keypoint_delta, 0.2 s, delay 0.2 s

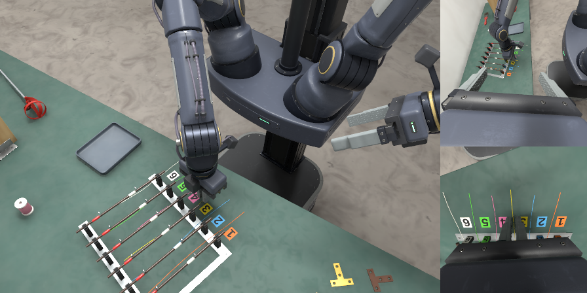R -35 752 433, 0 100 0, 73 0 -68, 8. L 228 454 392, -77 61 21, 51 37 78, 110. Camera 1579, 1 79 62, 100 -1 0

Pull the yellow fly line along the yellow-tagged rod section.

R497507499497500503504500497 L500500500500500500500500500
